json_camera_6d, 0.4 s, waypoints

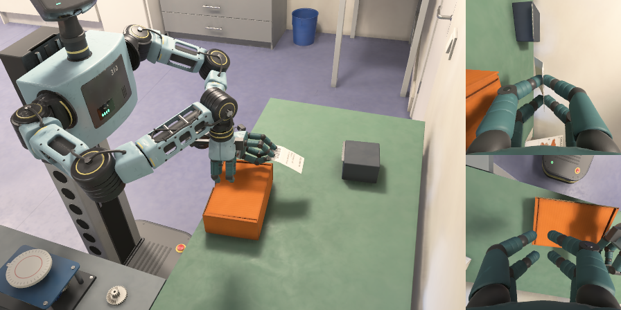R -20 52 1087, 6 76 65, 11 -65 75, 15, tips 18 -17 129, 19 14 128, -19 14 128, -19 -14 128. L 116 -8 1250, 96 24 -12, 10 -72 -68, 0, tips 19 5 131, 19 -6 131, -19 -4 131, -19 7 130. Base. Camera 1770, -7 -75 -65
{"right": {"position": [-0.020, 0.052, 1.087], "rotation": [-0.992, -0.031, 0.122, 0.112, -0.654, 0.748], "gripper": 0.015, "thumb": [0.018, -0.017, 0.129], "index": [0.019, 0.014, 0.128], "middle": [-0.019, 0.014, 0.128], "ring": [-0.019, -0.014, 0.128]}, "left": {"position": [0.116, -0.008, 1.250], "rotation": [0.250, -0.646, 0.721, 0.102, -0.723, -0.683], "gripper": 0.000, "thumb": [0.019, 0.005, 0.131], "index": [0.019, -0.006, 0.131], "middle": [-0.019, -0.004, 0.131], "ring": [-0.019, 0.007, 0.130]}, "base": [0.000, 0.000, 0.000]}

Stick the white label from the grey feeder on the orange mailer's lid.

{"right": {"position": [0.026, 0.030, 1.129], "rotation": [-0.984, -0.061, 0.168, 0.167, -0.655, 0.737], "gripper": 0.030, "thumb": [0.018, -0.024, 0.131], "index": [0.019, 0.023, 0.131], "middle": [-0.019, 0.023, 0.131], "ring": [-0.019, -0.023, 0.131]}, "left": {"position": [0.029, 0.023, 1.227], "rotation": [0.248, -0.647, 0.721, 0.100, -0.723, -0.683], "gripper": 0.000, "thumb": [0.019, -0.010, 0.123], "index": [0.019, 0.017, 0.117], "middle": [-0.019, 0.019, 0.116], "ring": [-0.019, -0.014, 0.118]}, "base": [0.000, 0.000, 0.000]}
